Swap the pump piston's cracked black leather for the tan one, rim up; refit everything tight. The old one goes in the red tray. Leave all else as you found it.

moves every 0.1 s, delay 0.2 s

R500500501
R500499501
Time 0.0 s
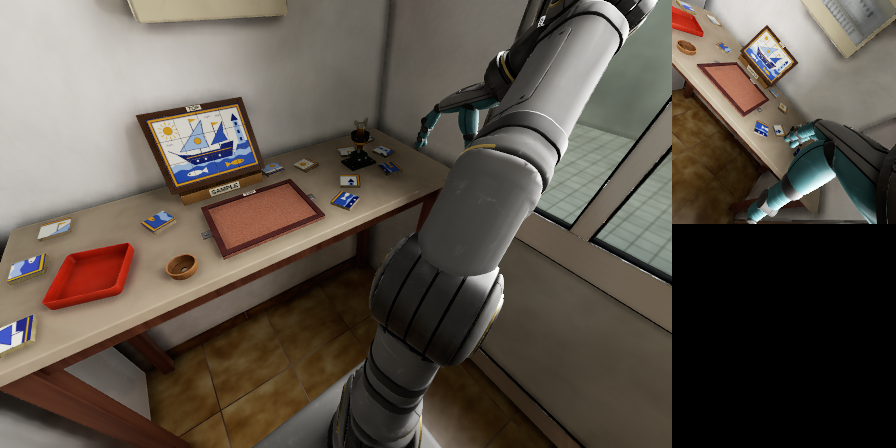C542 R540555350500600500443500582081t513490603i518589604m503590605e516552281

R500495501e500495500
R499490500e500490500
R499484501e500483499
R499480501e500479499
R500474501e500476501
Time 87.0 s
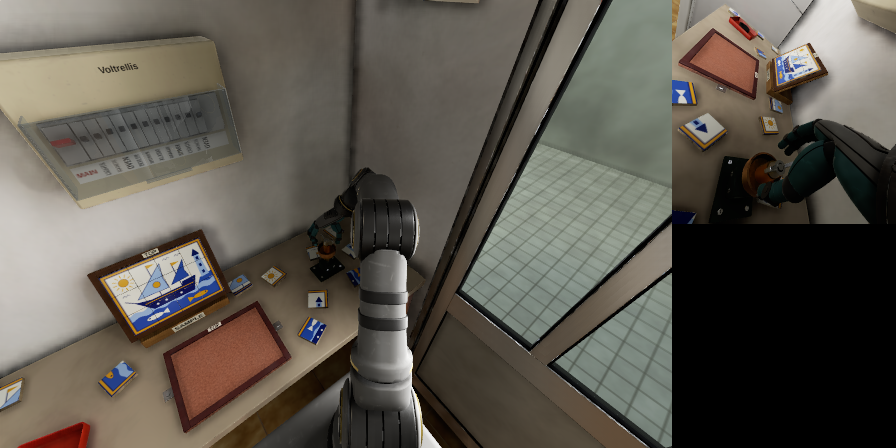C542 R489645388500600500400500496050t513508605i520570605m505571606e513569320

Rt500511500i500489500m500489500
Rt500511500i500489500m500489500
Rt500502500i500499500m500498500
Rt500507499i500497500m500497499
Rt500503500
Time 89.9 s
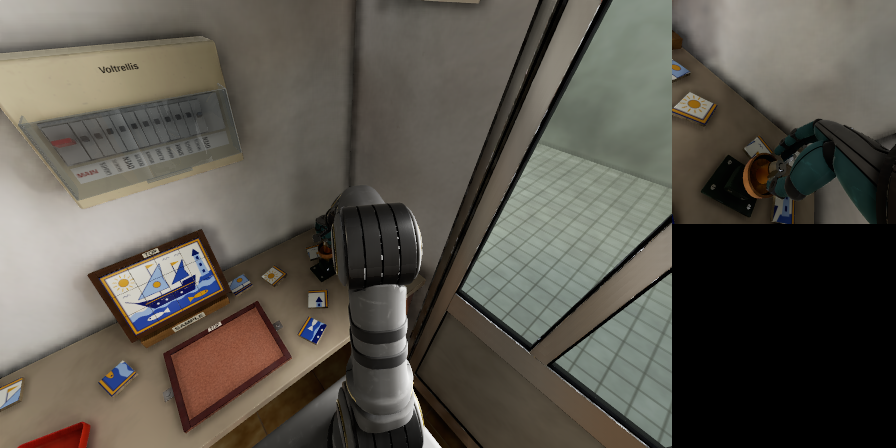C542 R488645389500600500458500591028t507519604i520558605m507561605e506557300

R502500502500525500500i500497500
R502501502500525500500
R502501502499525499500t510505500
R503501503499525499500t511504501m497495499
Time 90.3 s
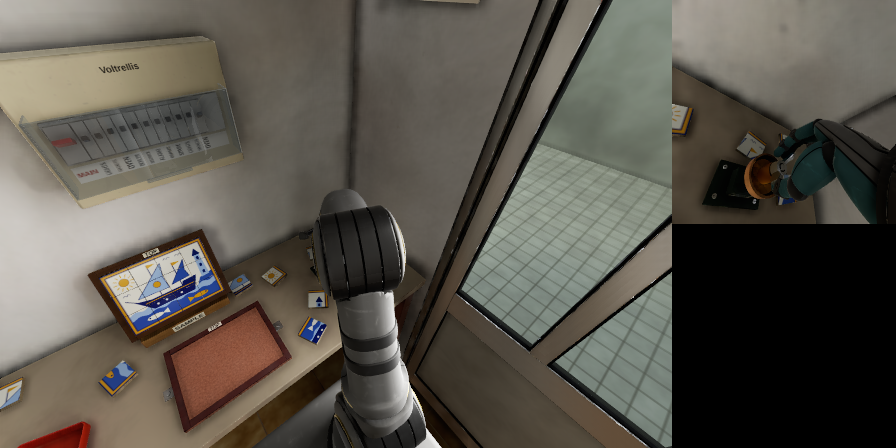C542 R488644389500600500484500599024t503521603i520554605m508562606e501556297

R503501503499526499500t511503501i500504500
R504501502500526499500t511502501i500501500e459514495
R504501502500525499500i500501500m497496499e460516495
R504500501500522499500t511503501i500502500e464516496
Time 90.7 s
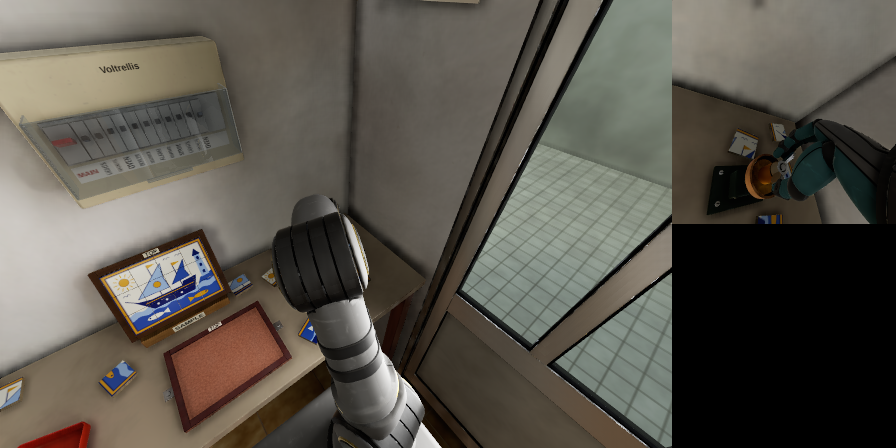C542 R488644389499600500515500599026t502520603i520555605m509562606e487559295

R504500501499517499500
R504500500499511500500
Rt513506501m496495499
Rt514507501
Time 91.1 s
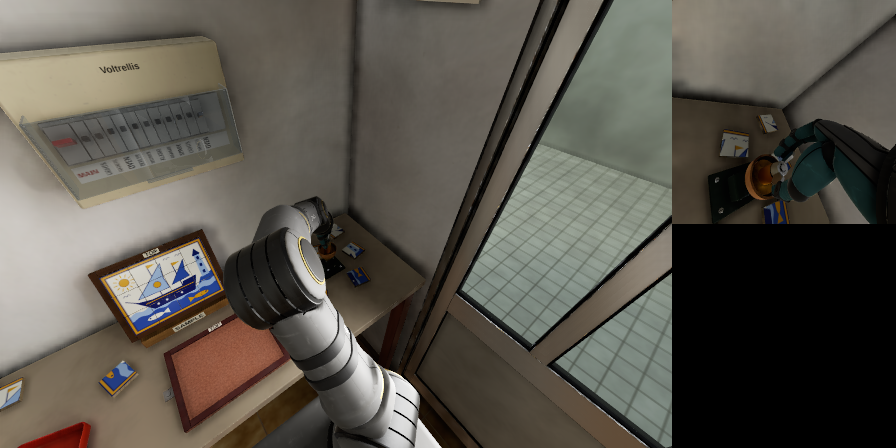C542 R488645390500600500536500593029t499517603i520556605m510562606e479563294

hold
hold
R504500500499498499500t513505501i500502501m497496499
R504501500499491499500t514497502i500508501m496503500
R504500500499485499500t513489502i500516501m496510500
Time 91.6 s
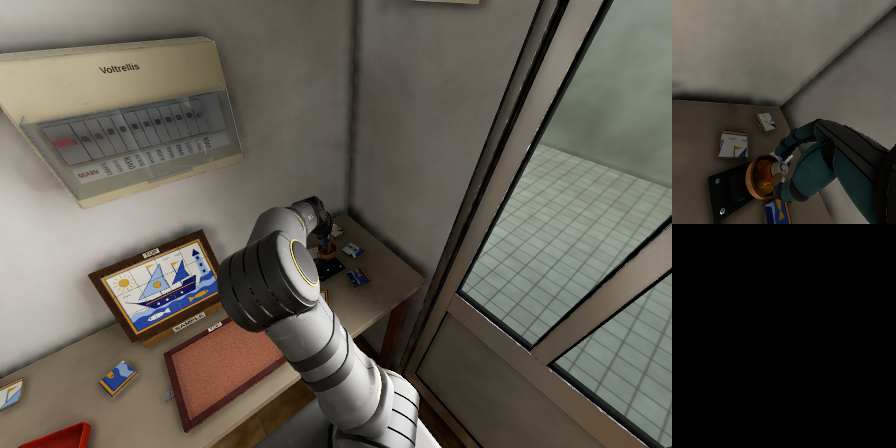C542 R488644390499600501537500593029t498518603i520557605m510562606e479563294

R504500501499482500500t513486501i500517500m496513499
R504498501499481500500t512487500m497514499
R502493501500481500500t505493500m498508499
R500479500500483500500t501498500m499502500
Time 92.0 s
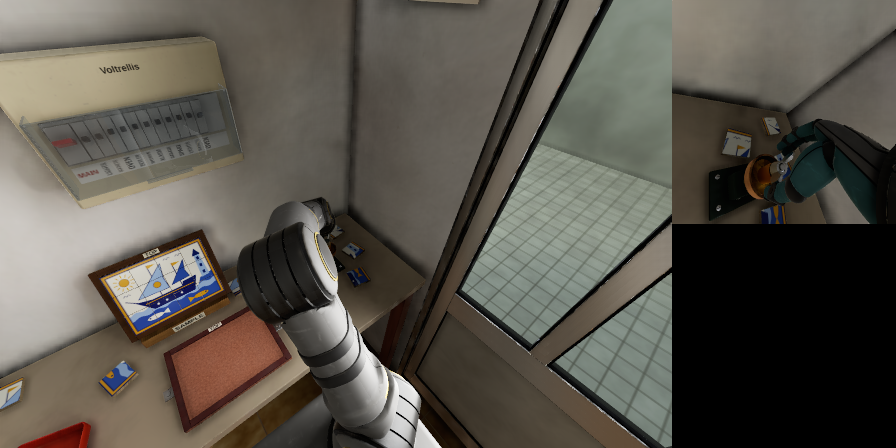C542 R488645390500600500519500598053t511507605i520573606m506572606e488559295

R500466498500485500500
R502457489500484500500
R504456477500481500500
R507463465500479500500
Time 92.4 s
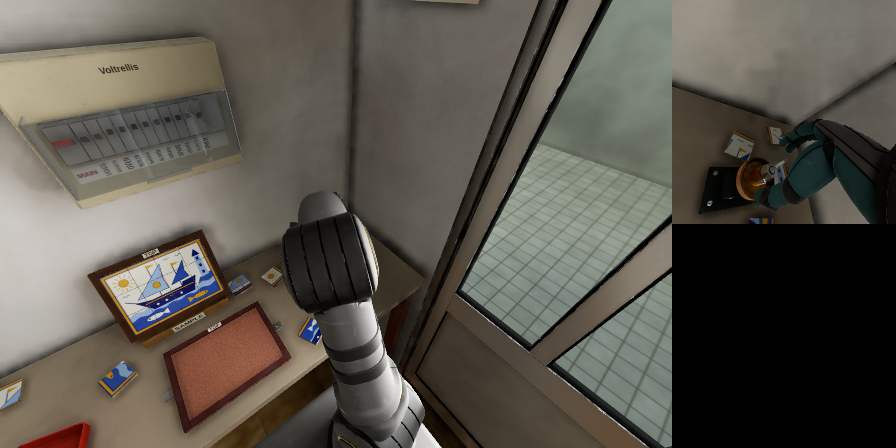C542 R489639390500600500501500600061t513502604i520576605m505576605e496556294

R508472459499480500500
R507482464499484500500
R505489474499489500500
R502495486
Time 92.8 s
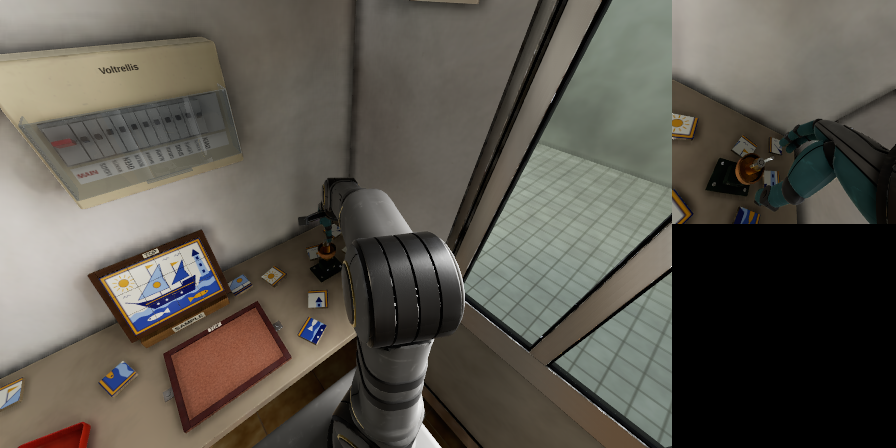C542 R490625380500600501477499597061t513503604i520576605m505576605e511552282

R501498495
hold
R500500501
hold
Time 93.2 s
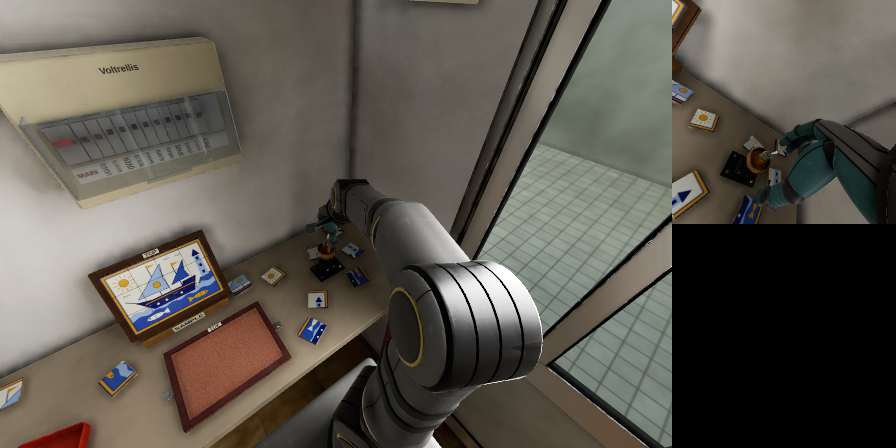C542 R492622372500600500468500595061t513503604i520576605m505576605e519552276

hold
hold
hold
hold
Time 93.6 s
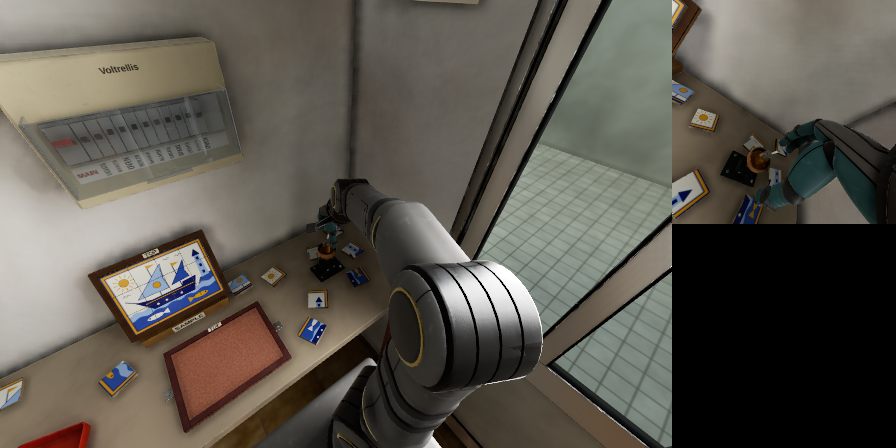C542 R492622372500600500468500595061t513503604i520576605m505576605e519552276

hold
hold
hold
hold
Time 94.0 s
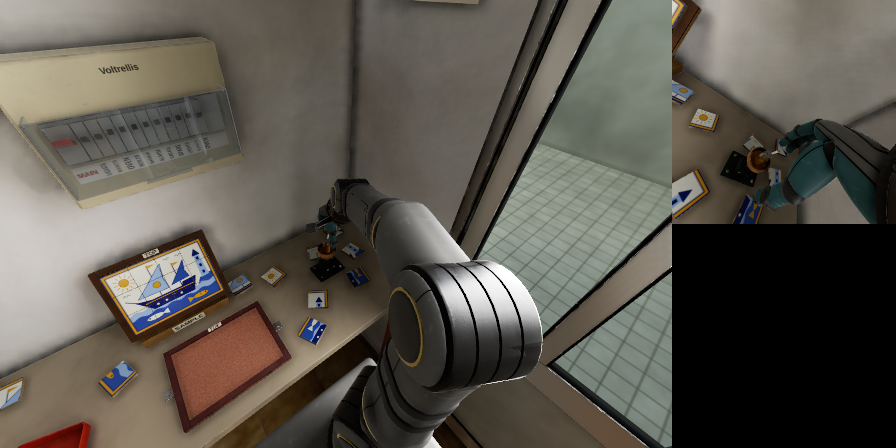C542 R492622372500600500468500595061t513503604i520576605m505576605e519552276

done
